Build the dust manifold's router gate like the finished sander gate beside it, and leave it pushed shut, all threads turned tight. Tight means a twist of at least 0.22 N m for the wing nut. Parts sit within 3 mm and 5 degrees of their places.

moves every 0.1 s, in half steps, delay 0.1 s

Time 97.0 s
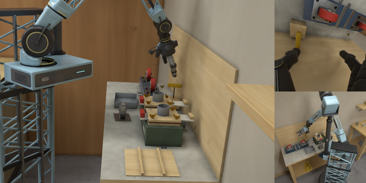C518 R555611734525589539470469590120t500427676i530625657m500571679r470624657e471469653

R499498628507506502500t500491500m500512499e504526581
R499498628507506502500t500489500m500512500e502528582
R500500626507506502500t500492501m500510500e501532581
R500502626508508503500m500507500e498538581
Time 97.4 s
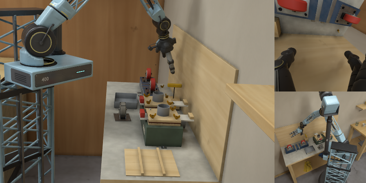C518 R556610761525588541475464590148t500415676i530625657m500586678r470624657e472475671

R501500628507508502500t500497500
R499500628507506502500t500496499
R499504628508506501500
R502512625508506501500
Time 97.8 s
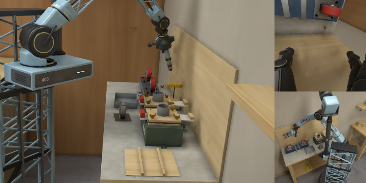C518 R556611788525586544481460589152t500409676i530625657m500591678r470624657e472484689

R502520625507506502500
R500532623507508502500
R499546616507506502500
R501568602508506501500
